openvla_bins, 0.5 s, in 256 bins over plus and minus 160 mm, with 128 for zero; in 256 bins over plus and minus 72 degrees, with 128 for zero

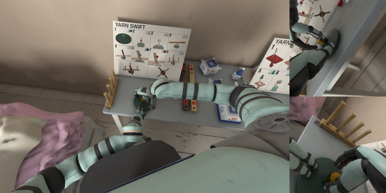R -18 15 717, -4 49 87, -84 -49 24, 43, tips 12 10 105, 18 65 105, 4 66 105. L -44 141 690, -17 44 88, -20 86 -47, 25, tips 46 -87 63, 22 -121 81, 4 -129 86. Base. Camera 671, 4 -49 -87

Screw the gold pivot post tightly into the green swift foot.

139 129 126 128 128 128 122 128 130 127 128 128 128 128 128 128 128 128 128 128 128 128 30 128 128 128 128 128 128 127 129 128 128 128 128
